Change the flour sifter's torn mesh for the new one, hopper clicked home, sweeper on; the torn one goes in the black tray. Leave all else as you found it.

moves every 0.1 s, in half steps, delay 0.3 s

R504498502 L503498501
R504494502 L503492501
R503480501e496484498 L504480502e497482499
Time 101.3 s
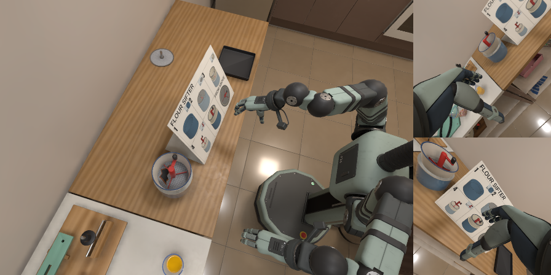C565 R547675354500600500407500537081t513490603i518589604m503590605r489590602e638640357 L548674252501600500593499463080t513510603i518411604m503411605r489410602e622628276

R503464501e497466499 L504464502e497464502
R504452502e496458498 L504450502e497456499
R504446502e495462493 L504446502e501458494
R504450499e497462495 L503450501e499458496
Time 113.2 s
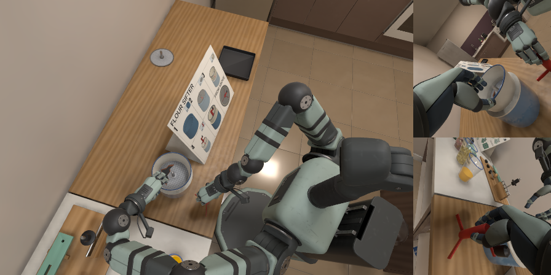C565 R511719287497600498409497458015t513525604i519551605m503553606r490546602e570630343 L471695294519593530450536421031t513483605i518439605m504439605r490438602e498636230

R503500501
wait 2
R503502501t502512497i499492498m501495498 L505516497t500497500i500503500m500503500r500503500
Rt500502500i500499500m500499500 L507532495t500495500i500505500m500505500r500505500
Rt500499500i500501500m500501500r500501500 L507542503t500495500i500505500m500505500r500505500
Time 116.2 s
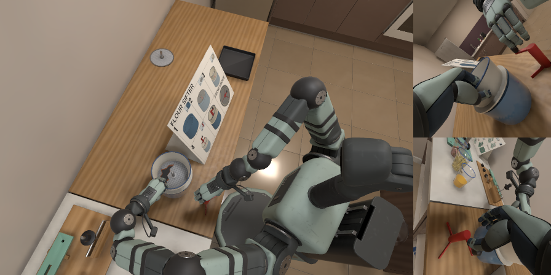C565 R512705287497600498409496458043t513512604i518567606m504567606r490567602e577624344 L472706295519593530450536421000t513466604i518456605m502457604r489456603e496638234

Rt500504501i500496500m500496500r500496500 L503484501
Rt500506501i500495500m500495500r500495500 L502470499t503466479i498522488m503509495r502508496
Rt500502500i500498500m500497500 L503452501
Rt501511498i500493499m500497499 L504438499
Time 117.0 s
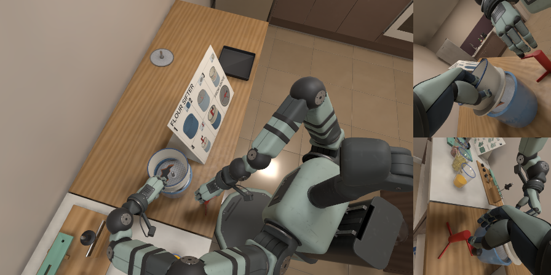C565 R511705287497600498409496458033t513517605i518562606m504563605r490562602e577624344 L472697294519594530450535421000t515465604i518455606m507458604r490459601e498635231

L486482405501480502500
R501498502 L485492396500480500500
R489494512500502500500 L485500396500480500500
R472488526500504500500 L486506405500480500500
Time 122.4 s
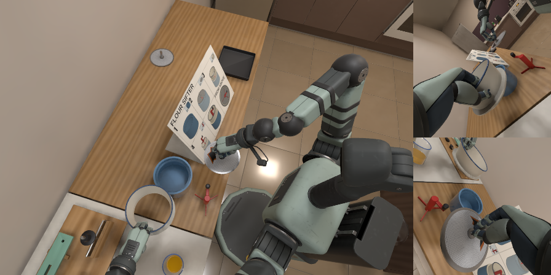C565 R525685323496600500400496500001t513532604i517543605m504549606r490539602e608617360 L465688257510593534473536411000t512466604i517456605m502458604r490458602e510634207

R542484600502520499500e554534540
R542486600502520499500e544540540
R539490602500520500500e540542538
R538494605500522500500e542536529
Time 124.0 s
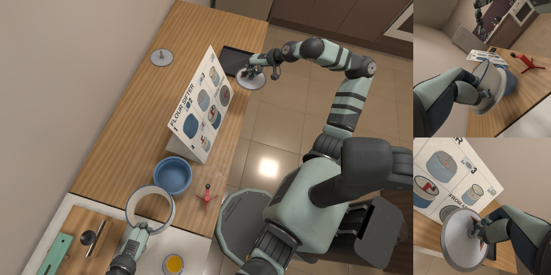C565 R558683413498600502419497558001t513532604i517543605m504549606r490539602e642645387 L465688258510593534473536411000t512466604i517456605m502458604r490458602e510635206

R515540599502518499500
R508546596502518499500t500511496i500495498m500492496
R501552594501518502500
R495556591501516502500
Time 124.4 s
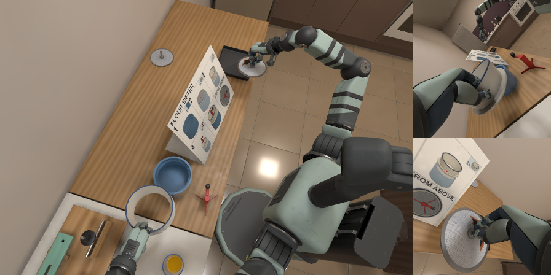C565 R563690435497600502428497570001t513532604i517543605m504549606r490539602e641649389 L465688258510593534473536411000t512466604i517456605m502458604r490458602e510635207

R483560585501514502500
R471564578501514502500t499510496i499494497m501493497
R460564569501512502500
R454560556501508502500
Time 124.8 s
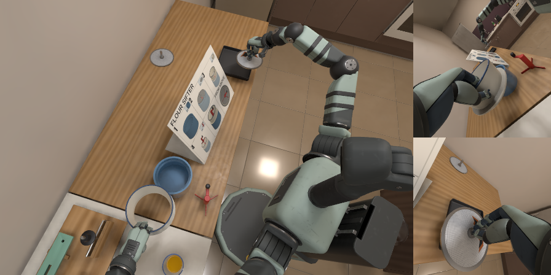C565 R563701456498600502438497578000t513533604i518541605m503549606r490539602e631651393 L465688258510593534473536411000t512466604i517456605m502458604r490458602e510635207

R458546538501504502500
R470532523
R485514510501502502500t499509497i499496499
Rt499507498i500497499m501494497
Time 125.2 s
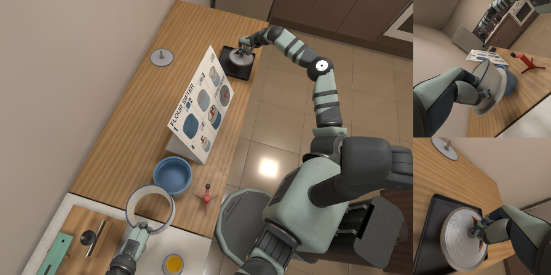C565 R556715472499600503445497584000t513532604i518540604m503549606r490539602e612658396 L465688258510593534473536411000t512466604i517456605m502458604r490458602e510634207

hold
hold
Ri499498499
hold
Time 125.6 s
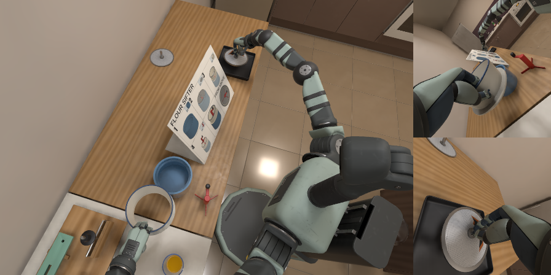C565 R552719476498600503446496584000t512532604i517540605m503549606r490539602e604663395 L465688258510593534473536411000t512466604i517456605m502458604r490458602e510634206

hold
hold
hold
hold
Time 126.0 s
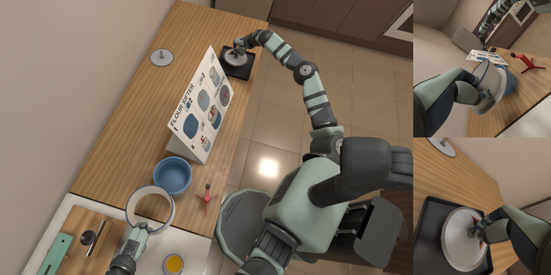C565 R552719476498600503446496584001t512532604i517540604m503550606r490539602e604663395 L465688258510593534473536411000t512466604i517456605m502458604r490458602e510634206

R502498496
hold
R502498496
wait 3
R504506495505500497500t501507498i500497499
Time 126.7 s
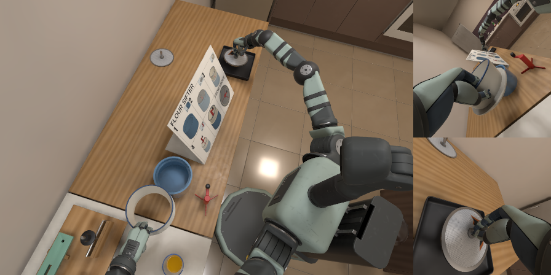C565 R552719475498600503446496584001t512532604i517540604m503550606r490539602e604663395 L465688258510593534473536411000t512466604i517456605m502458604r490458602e510634206

R503516493511500495500
R502532492512500496500
R501544494508500497500
R503542498
R502532499
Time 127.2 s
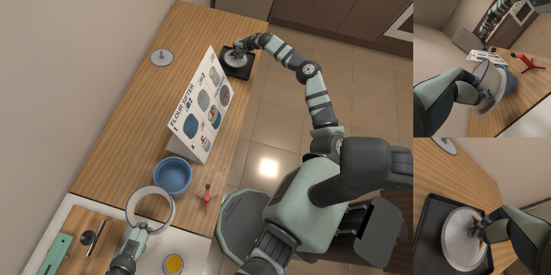C565 R552722475500600508446493584001t513532604i518540605m504550606r490539602e607662396 L465688258510593534473536411000t512466604i517456605m502458604r490458602e510634206

R502516499
hold
hold
hold
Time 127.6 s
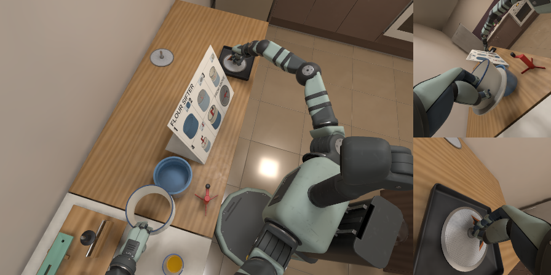C565 R552730475502599510446492584001t513532604i518540605m504550606r490539602e608665397 L465688258510593534473536411000t512466604i517456605m502458604r490458602e510634206

hold
hold
hold
R502500499t500504499i500498499m500497499
Rt501500500i500499500m500499500
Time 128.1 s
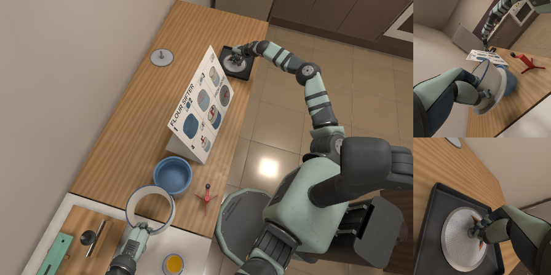C565 R552730475502599510446492584001t513532604i518540605m504550606r490539602e608666397 L465688258510593534473536411000t512466604i517456605m502458604r490458602e510634206

R502500496t500499500i500501500m500501500r500501500
Ri500501500
Rt500499500i500502500m500501500r500502500
Rt500499500i500502500m500501500r500502500
Rt500495500i500507500m500505499r500506500
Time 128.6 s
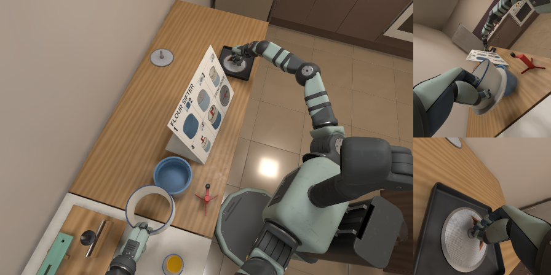C565 R552730474502599510446492584003t513530605i518540605m503551606r490539602e608666397 L465688258510593534473536411000t512466604i517456605m502458604r490458602e510634206

R503496501t500492500i501519501m500508499r500509500
R503486501t500489500i500518500m500510499r500517501
R503476498t500491500i500513500r500513500
R502464496t500495500m500503500r500509500
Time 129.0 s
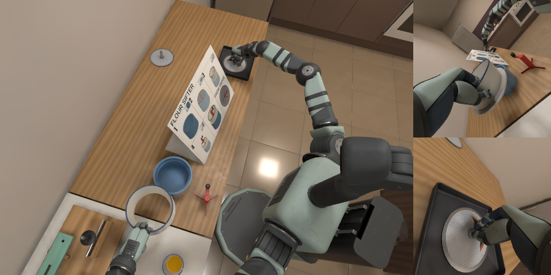C565 R552730474502599510446492584009t513528604i518545604m503554606r490544602e608666397 L465688258510593534473536411000t512466604i517456605m502458604r490458602e510634206

R502456496r500506500
R502462499m500499500e495494496
R502472499
R504488499500500500500
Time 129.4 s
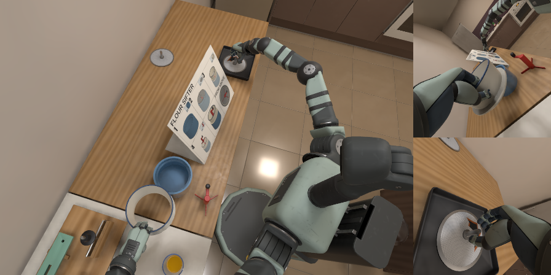C565 R552725474501599510446492584031t512518604i518561605m503562605r489558602e608663396 L465688258510593534473536411000t512466604i517456605m502458604r490458602e510634206

R502494499
hold
hold
hold
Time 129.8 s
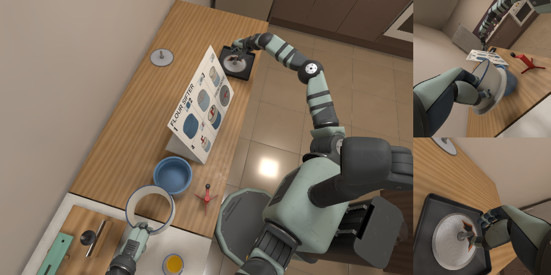C565 R552720475501599510446492584031t512518605i518561605m503561605r489562602e608662396 L465688258510593534473536411000t512466604i517456605m502458604r490458602e510634206

B500498502
B500491509
B501482520
B501472530
B502462539
B502454547
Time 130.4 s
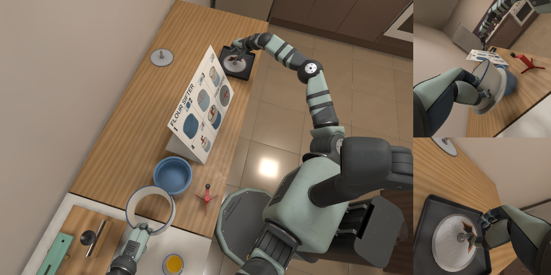C565 R550720475502599511445492583031t512518605i518561605m503561605r489562602e608662397 L465689257510593535474536410000t512466604i517456605m502458604r490458602e511634207

B503448555
B504442561
B505437566
B505434569
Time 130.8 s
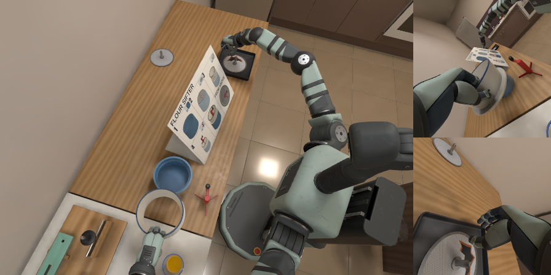C565 R537720481500599511436492576031t512518605i518561605m503561605r489562602e602662410 L477688255506593535484536408000t512466604i517456605m502458604r490458602e528634210

Lt497468481i498525485m502511493 B505432572
B505432572
B506433571
Lm501508495 B505435568
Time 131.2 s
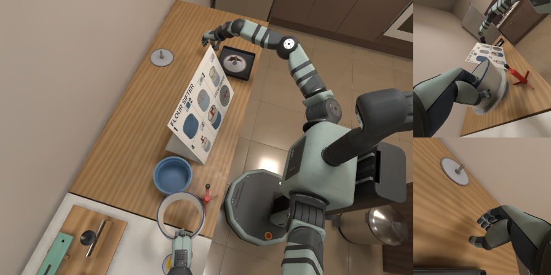C565 R511720487498599510422492562031t512518605i518561605m503561605r489562602e589662430 L497688253499593536503536407000t512466604i517456605m502458604r490458602e556634219

B504440563
Lm499506497 B504445558
Lm497502499 B504452552
Lt498468481i498524486m497503498 B502459544
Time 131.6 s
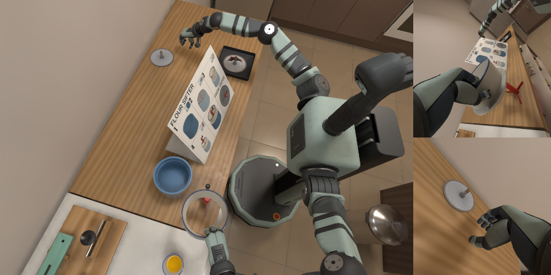C565 R483720488496599510411492544031t512518605i518561605m503561605r489562602e571662449 L518688257491593535523536409000t512466604i517456605m505458604r490458602e583635236

Lm499508496 B501467534
Lt499468482m500510494 B501476525
B501487515
Lm502512493r501508496
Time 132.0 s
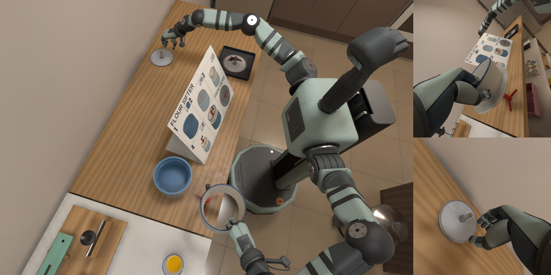C565 R461720485495599509405492530031t512518605i518561605m503561605r489562602e555662460 L533688262486593533537536414000t511466604i517456605m504456604r489456603e601634251

Lm503513492
Lm502511493
Lt499467481m501508495r502506497
hold
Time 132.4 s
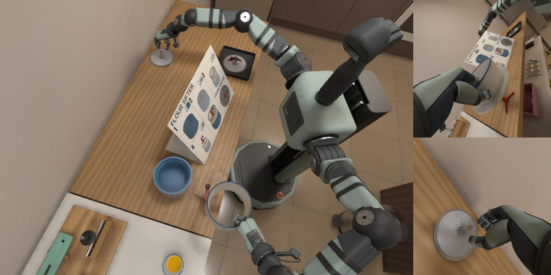C565 R455720483494599508403492525031t512518605i518561605m503561605r489562602e549662463 L538688265484593532541536416000t511467604i517457605m502458604r489456602e606635257

Li498523486m499506497
Lm497503499
hold
Lt500467481m499508495r501507496
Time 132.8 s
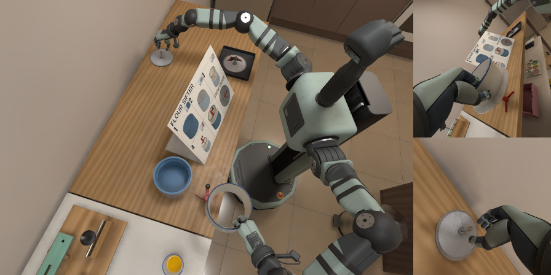C565 R455720482494599509403492525031t512518605i518561605m503561605r489562602e550662463 L538688264484593532541536416000t511467604i517457605m507458604r490456602e606634257

hold
R499502503498500501500t500503500i500499501m500498500r500498500 Li498522487m500510494
R489508505492502503500t500505500i500497501m500495500r500495500
R482520505491504504500t500505500i500496500 Lm502511493
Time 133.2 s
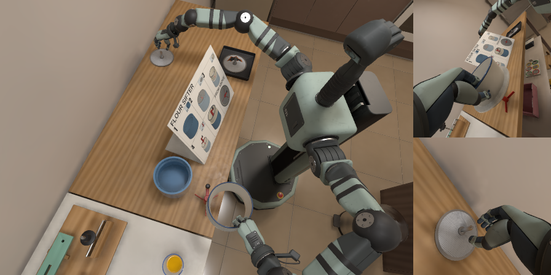C565 R455720482494599509403492525031t512518605i518561605m503561605r489562602e550662463 L538688264484593532541536416000t511467604i518457605m504457604r490455603e606634257

R485538503492504503500t500505500i500494500m500495500r500495500 Lt501467481m503512492
R494548502t500504500i500494500m500495500r500495500
R499542503498502501500t500504500i500495500m500495500r500495500 Lm501510494r500506497
R502528503t500504500i500494500m500495500r500495500
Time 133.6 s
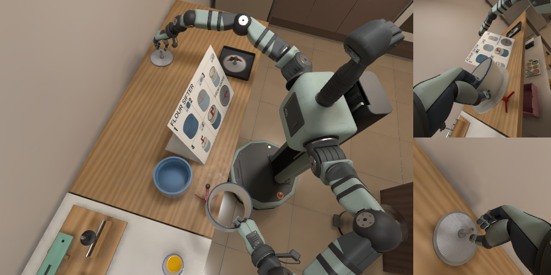C565 R452722483492600505404491527024t513522605i518559606m503557605r489558602e547665461 L538688264484593532541536416000t511467604i517457605m502458604r490456602e606634257

Rt500504500i500494500m500495500r500495500 Lm500508495
R504502499t500505500i500494500m500495500r500495500 Lm498505498
Rt500505500i500494500m500495500r500495500
Rt500500499i500498500m500495500r500495500 Lm500509495
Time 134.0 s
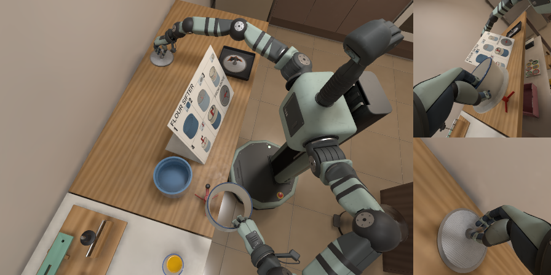C565 R451731483492600503404492528013t513526605i518552606m503552605r489552602e546670460 L538688264484593532541536416000t511467604i517457605m506458604r489456602e606634257

Rt500502500i499497499m500499500r500494500
Rt501508498i499495498m500499499r500495500
Rt501513496i499493497m500499498 Lt502467482m503512492
Rt501512496
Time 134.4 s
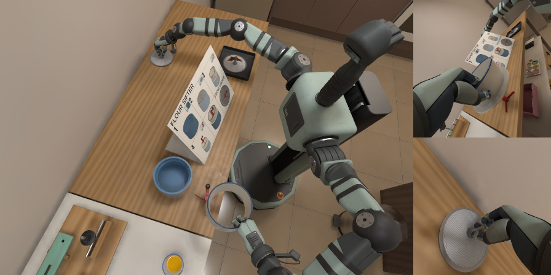C565 R451731483492600503404491528006t513529605i518548606m503547606r489546602e546670461 L538688264484593532541536416000t511467604i517457605m504457604r489456602e606634257

Ri500492497m500496498r500498500
Rr500499500 Lm502511493
hold
Rt501511497
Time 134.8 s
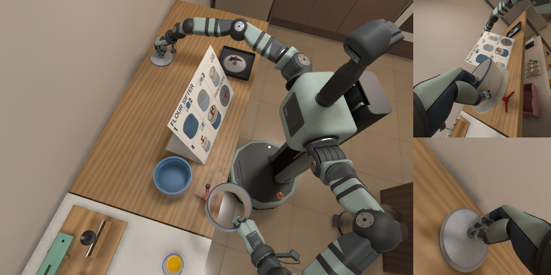C565 R451732483492600503404491528004t512531604i518547606m503547605r489541602e546670461 L538688264484593532541536416000t511467604i517457605m502458604r489456602e606634257

R503492501 Lm501509494
R503472501
R505450497
R508428494 Lt502467481m503511492
R512420492
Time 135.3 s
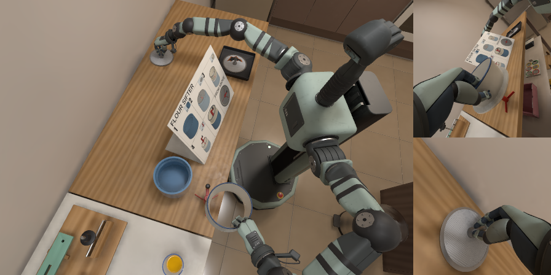C565 R451731483492600503404492528003t512531605i519546606m503547605r489540602e546670461 L538688264484593532541536416000t511467604i517457605m502458604r489456602e606634257

R512434492
R509456496 Lm502510493
R504480499
hold
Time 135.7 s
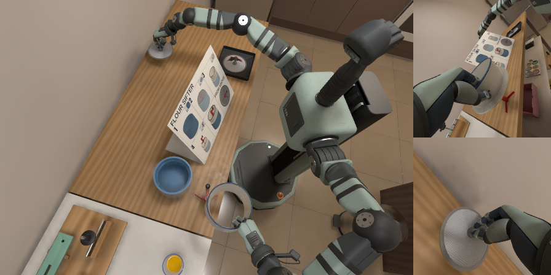C565 R452716482492600503404491528003t512531605i519546606m503547605r489540602e547662460 L538688264484593532541536416000t512467604i517457605m502458603r489456602e606634257

R503498501 Lm501509495
R504498499
hold
hold
